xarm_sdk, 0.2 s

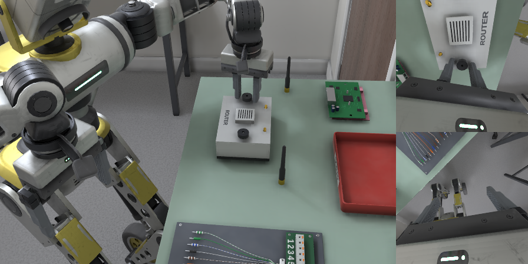R 301 -221 213, 0 0 -100, 0 -100 0, 110. L 305 300 77, 0 0 -100, -99 -17 0, 35. Base. Camera 733 -459 725, -46 60 -66, 82 56 -7
right.set_servo_cartesian([301.1, -221.0, 212.6, -180.0, 0.0, 0.0])
right.set_gripper_position(850)
left.set_servo_cartesian([304.6, 299.9, 77.3, -179.8, -0.1, -80.2])
left.set_gripper_position(274)
base.move(0.0, 0.0, 0.0)

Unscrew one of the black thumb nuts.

left.set_servo_cartesian([304.4, 299.8, 77.4, -179.8, 0.0, -101.4])
base.move(0.0, -0.1, 0.0)
